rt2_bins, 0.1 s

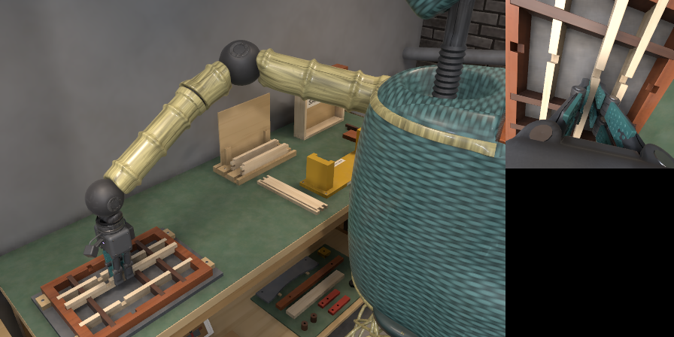R 691 295 50, 0 0 -100, 97 -26 0, 11. Base. Camera -78 879 876, 46 -73 -51, -86 -52 -2

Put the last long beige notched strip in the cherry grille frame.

0 128 129 127 128 128 128 254 128 128 128
